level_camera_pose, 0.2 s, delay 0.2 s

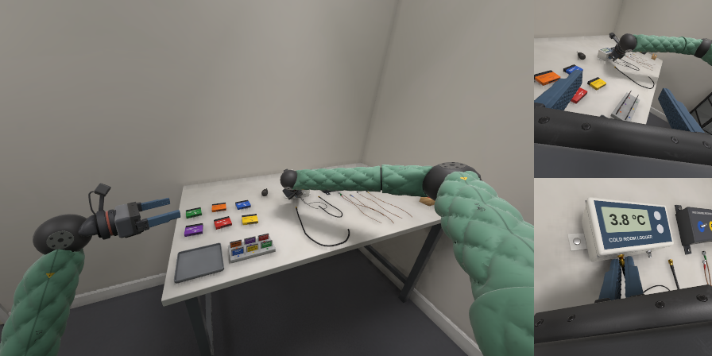R 166 483 850, 31 71 63, 79 -56 25, 7. L -281 295 440, 77 8 63, 64 -14 -76, 110. Camera 521, 0 41 91, 100 0 0
R542621462531571563579444525007 L430574360577508563564486424110

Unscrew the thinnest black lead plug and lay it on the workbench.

R541621462555545571549414516000
